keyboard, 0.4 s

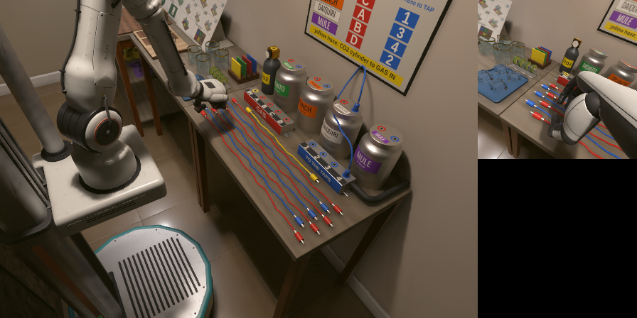R -108 788 1057, -9 95 30, 78 -12 61, 13, tips 24 42 155, 24 92 156, 9 61 105, -14 57 94, -30 55 85. Base. Camera 866, 2 72 69, 100 -2 0

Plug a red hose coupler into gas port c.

> a9 f45 w7 k2 e5 j7 x1
